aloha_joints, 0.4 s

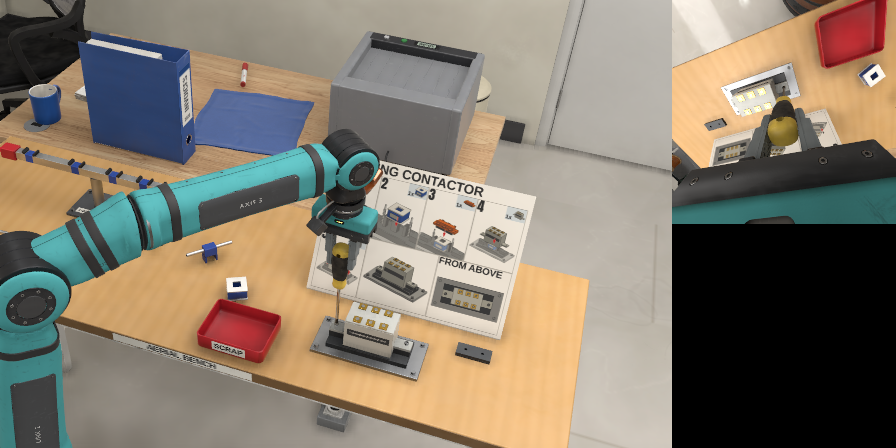R joints 36 1 88 0 91 -38, 546 -358 215, 1 -1 -100, -2 100 -1, 31. Camera -531 -771 1230, 72 29 -63, 41 -91 6
[0.636, 0.009, 1.540, -0.001, 1.582, -0.655, 0.28]

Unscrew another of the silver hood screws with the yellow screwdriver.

[0.634, 0.010, 1.540, -0.002, 1.588, -1.739, 0.20]
